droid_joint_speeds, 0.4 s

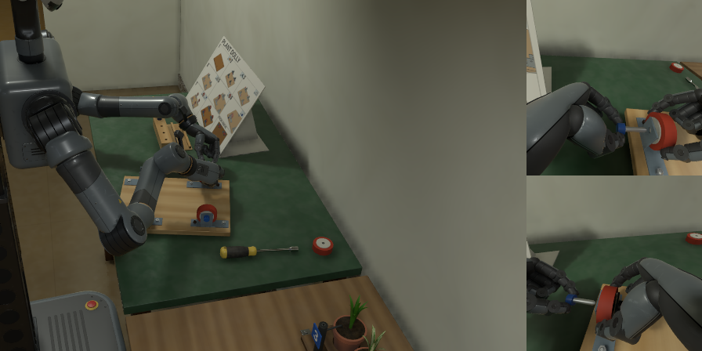R joints 22 40 -61 113 -4 -60 118, 527 -8 863, 20 58 -79, 91 -41 -7, 34, tips 20 12 124, 27 80 125, 6 45 63, -14 43 56. L joints 10 29 -24 106 52 -54 41, 552 73 859, -17 -71 -69, -98 9 15, 2, tips 17 -34 123, 25 -60 125, 6 -45 63, -14 -43 57. Torso joints 684. Base. Camera 20 -1522 2022, 34 74 -58, 93 -36 9

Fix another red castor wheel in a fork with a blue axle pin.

[0.00, 0.00, 0.00, 0.00, 0.00, 0.00, 0.00, 0.81, 0.000, 0.000, 0.000, 0.000, 0.000, 0.000, 0.000, 0.000, 0.000, 0.000, 0.000, 0.000, 0.00, 0.00, -0.01, 0.02, -0.04, 0.00, 0.02, 1.00, 0.000, 0.000, 0.000, 0.000, 0.000, 0.000, 0.000, 0.000, 0.000, 0.000, 0.000, 0.000, 0.000, 0.000, 0.000, 0.000]
